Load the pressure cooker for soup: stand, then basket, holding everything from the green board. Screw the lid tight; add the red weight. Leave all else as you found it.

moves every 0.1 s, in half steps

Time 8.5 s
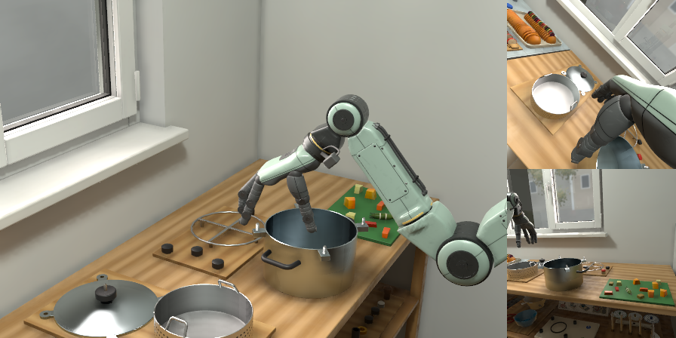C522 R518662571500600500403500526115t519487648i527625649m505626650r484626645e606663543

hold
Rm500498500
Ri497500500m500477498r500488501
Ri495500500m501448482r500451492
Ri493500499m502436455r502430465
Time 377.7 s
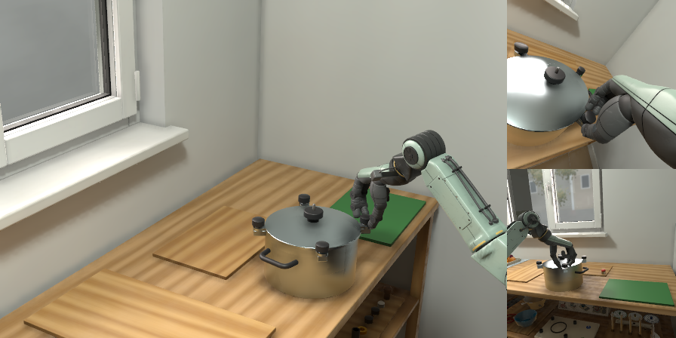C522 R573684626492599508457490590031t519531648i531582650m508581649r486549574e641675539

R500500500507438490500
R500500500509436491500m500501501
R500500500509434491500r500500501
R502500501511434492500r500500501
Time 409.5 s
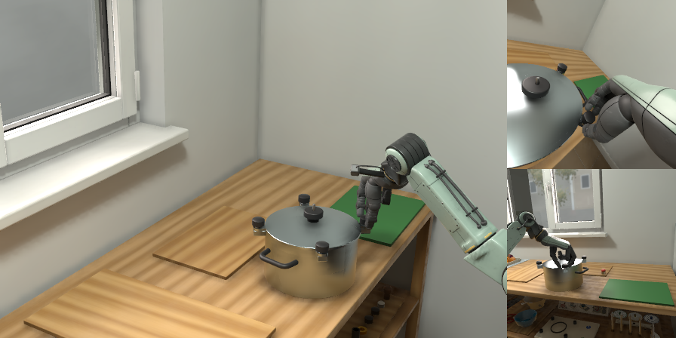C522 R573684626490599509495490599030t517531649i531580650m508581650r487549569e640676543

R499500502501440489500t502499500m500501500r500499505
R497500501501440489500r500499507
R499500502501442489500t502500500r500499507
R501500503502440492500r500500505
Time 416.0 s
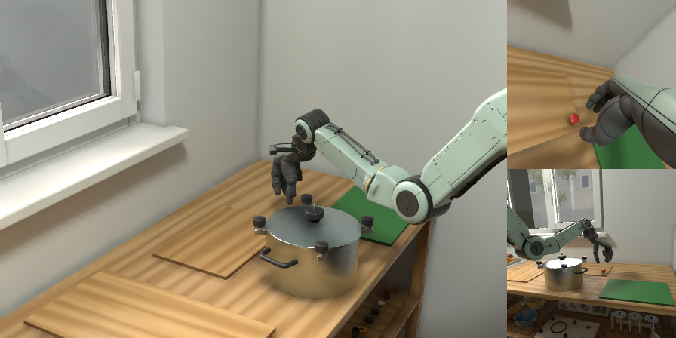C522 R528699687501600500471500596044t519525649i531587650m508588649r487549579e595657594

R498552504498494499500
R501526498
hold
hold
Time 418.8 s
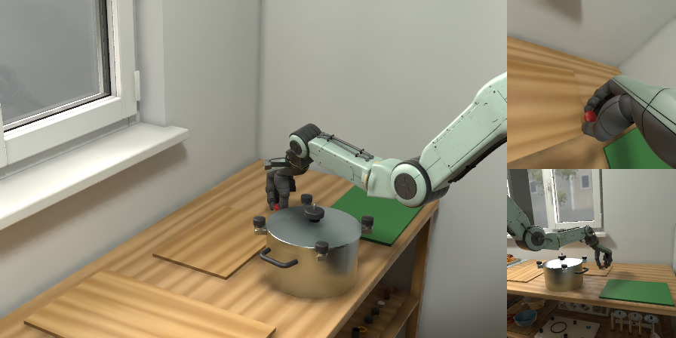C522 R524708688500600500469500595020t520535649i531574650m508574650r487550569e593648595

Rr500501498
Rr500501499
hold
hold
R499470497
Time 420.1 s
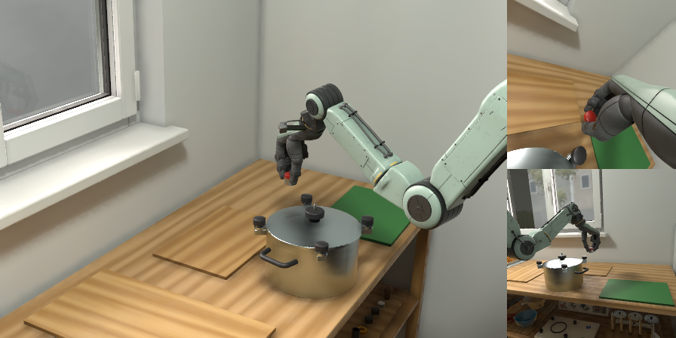C522 R530675666499600501463499593020t519535649i531574650m508574650r487551568e599656583

R532458384496492498500
R532466379496494498500
R531470377496494498500
R531478386496494498500
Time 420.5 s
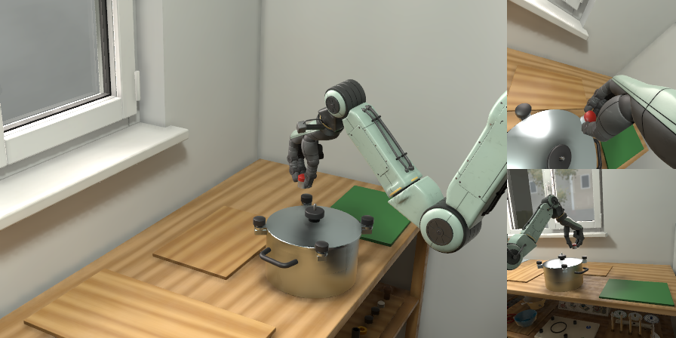C522 R537666639499600501459499591020t519535649i531574650m508574650r487551568e606663571

R526490404
R518504433496498498500
R510516462
R504518484498498499500
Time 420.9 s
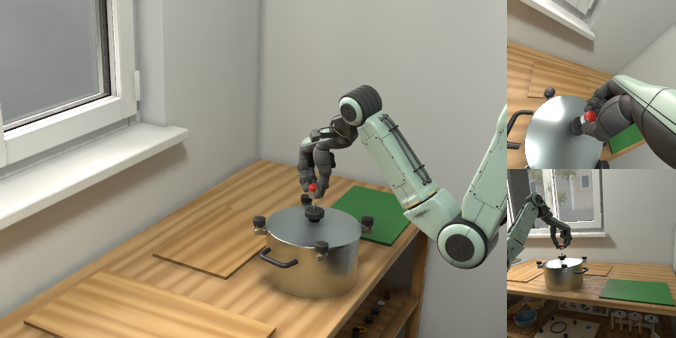C522 R541666624500600500457499590020t519535649i531574650m508574650r487551568e613666563

hold
hold
hold
hold
R500502500
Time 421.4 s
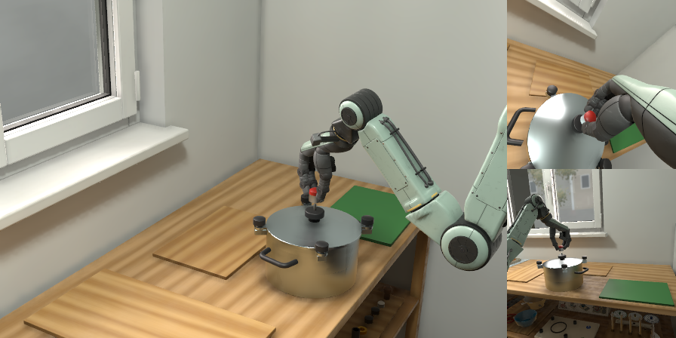C522 R541668623500600500456500590020t519535649i531574650m508574650r487551568e614666562

R501506503
R501508503
R499508502
R500508500
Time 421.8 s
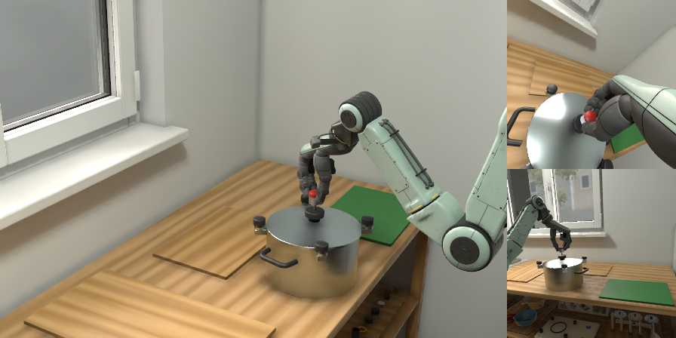C522 R541670624500600500456500590020t519535649i531574650m508574650r487551568e614666561

R501510498
R500510500
R500508500
R500508500
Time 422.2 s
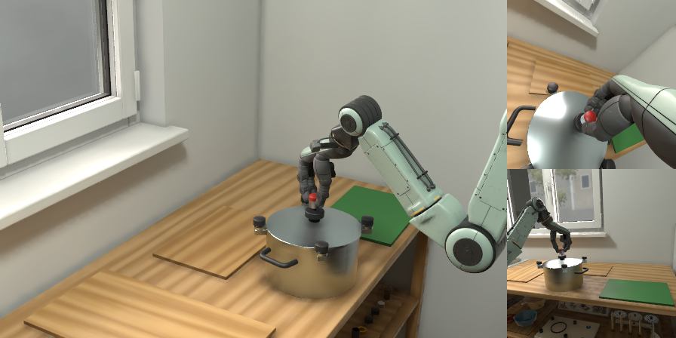C522 R541672624500600500456500590020t519535649i531573650m508574650r487551568e615666561

R500508500
R500508500
R500510500
R500508500
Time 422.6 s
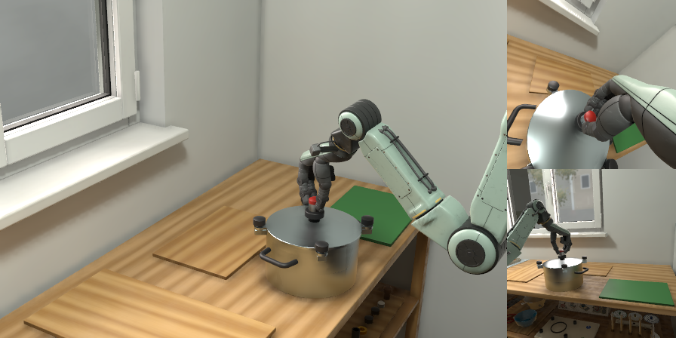C522 R541674624500600500456500590020t519535649i531573650m508574650r487551568e617667560

hold
hold
R500502500t501507498i499496498m500498499
Rt500502500i500499500m500499500
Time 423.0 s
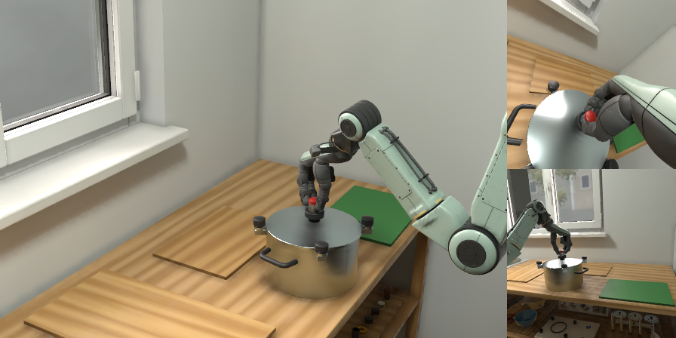C522 R541674624500600500456500590020t519535649i531574650m508574650r487551568e617667560

Rt500499500i500501500m500501500
hold
Rt500499500i500501500m500501500
Rt500499500i500501500m500501500
Rt500497500i500504500m500504500
R500494500t501494500i500508500m500508500r500499504
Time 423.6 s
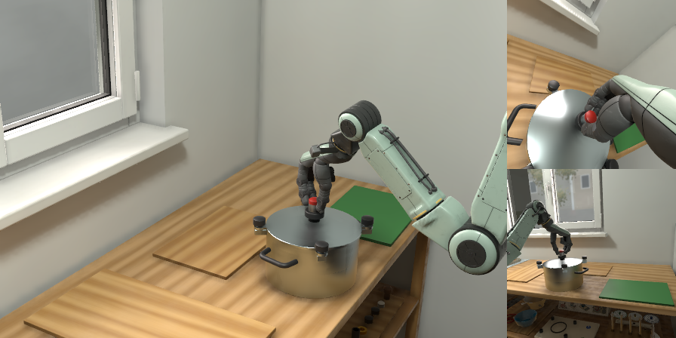C522 R541674624500600500456500590027t519531649i531577650m508577650r487551568e617667560

R500472500t501492500i500511500m500510500r500499506
R502448501t500490500i500511500m500511500r500499506
R510440512502500501500t500490500i500511500m500511500r500499506
R522440527506500501500t500489500i500510500m500511500r500499506
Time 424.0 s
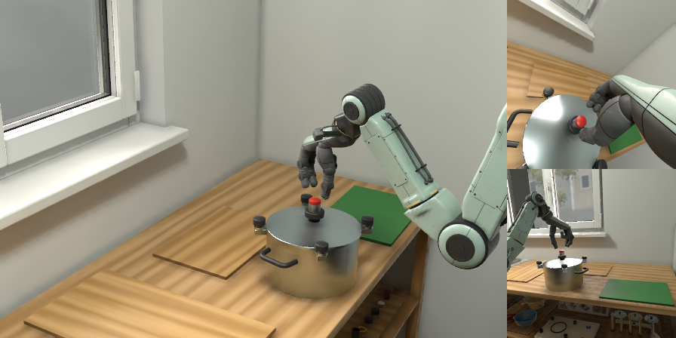C522 R543663626499600501456498590053t519520649i531591651m508591650r487550576e613665563

R543440549512500504500t500489500i500510500m500511500r500499505
R560444568514500507500t500489500i500511500m500511500r500499503
R565448575514500507500t500489500i500511500m500511500
R562454572512500506500t500489499i500511499m500511499
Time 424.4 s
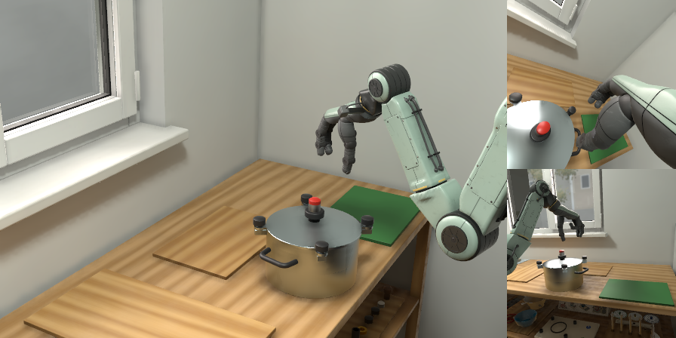C522 R555651641494599511457487589080t519506649i531605651m508605650r487548580e613665569

R548466556512502504500
R530478538t500497500m500504500
R513488518504500500500
R504496504
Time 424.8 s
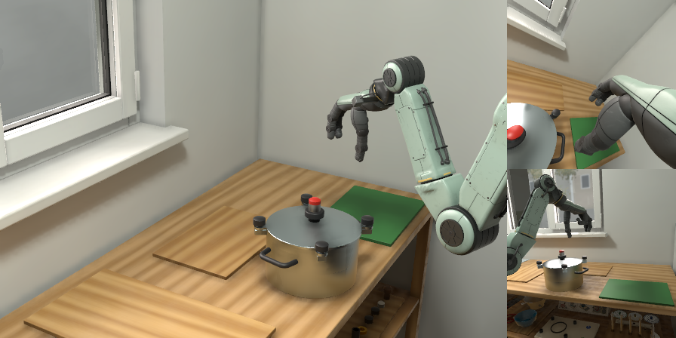C522 R561647648492598516457482589091t519501649i531611650m508611650r487548580e614664573

R500500500500500500500
hold
hold
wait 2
R501500498
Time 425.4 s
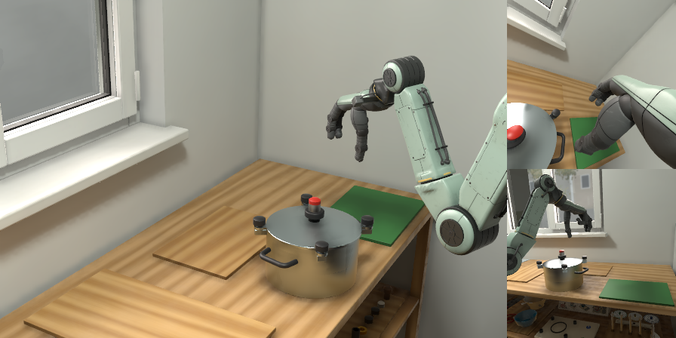C522 R561647648492598516457483589091t519501649i531611650m508611650r487548580e614664573

hold
R500500500
hold
hold
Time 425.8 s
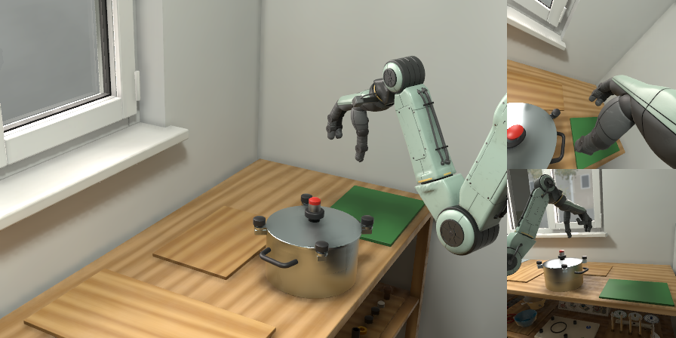C522 R561647648492598516457483589091t519501649i531611650m508611650r487548580e614664573

hold
hold
hold
hold
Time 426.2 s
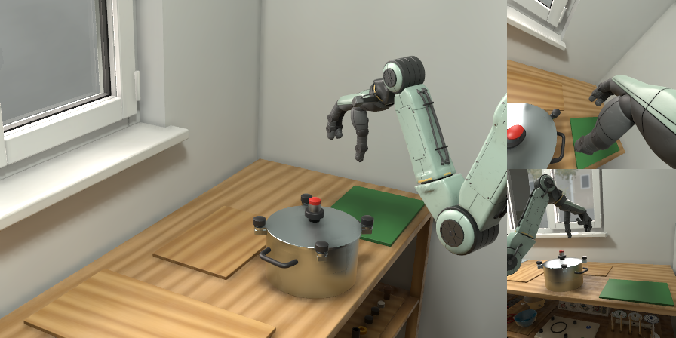C522 R561647648492598516457483589091t519501649i531611650m508611650r487548580e614664573

done
